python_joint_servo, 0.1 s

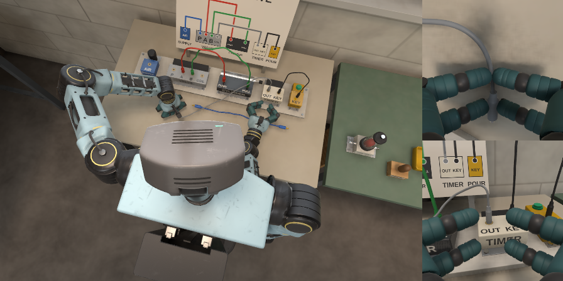R joints -20 -7 -14 93 46 27 35, 498 -151 103, 99 -14 0, -14 -99 0, 23, tips 19 -19 109, 19 20 109, -19 20 109, -19 -20 109. L joints 81 49 -123 101 73 -52 16, 407 235 13, 1 0 -100, -71 70 -1, 0, tips 19 7 109, 19 -8 109, -19 -11 109, -19 12 109. Torso joints 806. Base. Camera 1 -36 1136, 27 6 -96, 24 -97 0
right.servo_j([-0.352, -0.124, -0.244, 1.620, 0.805, 0.464, 0.617])
right.gripper.move(0.023)
right.move_thumb(0.019, -0.019, 0.109)
right.move_index(0.019, 0.020, 0.109)
right.move_middle(-0.019, 0.020, 0.109)
right.move_ring(-0.019, -0.020, 0.109)
left.servo_j([1.408, 0.849, -2.154, 1.768, 1.266, -0.908, 0.282])
left.gripper.move(0.000)
left.move_thumb(0.019, 0.007, 0.109)
left.move_index(0.019, -0.008, 0.109)
left.move_middle(-0.019, -0.011, 0.109)
left.move_ring(-0.019, 0.012, 0.109)
torso.move(0.806)
base.move(0.000, 0.000, 0.000)

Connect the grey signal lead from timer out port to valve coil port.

right.move_thumb(0.019, -0.020, 0.109)
right.move_index(0.019, 0.019, 0.109)
right.move_ring(-0.019, -0.019, 0.109)
left.servo_j([1.439, 0.855, -2.170, 1.788, 1.281, -0.915, 0.283])
left.move_thumb(0.019, 0.004, 0.107)
left.move_index(0.019, -0.004, 0.106)
left.move_middle(-0.019, -0.008, 0.106)
left.move_ring(-0.019, 0.008, 0.106)
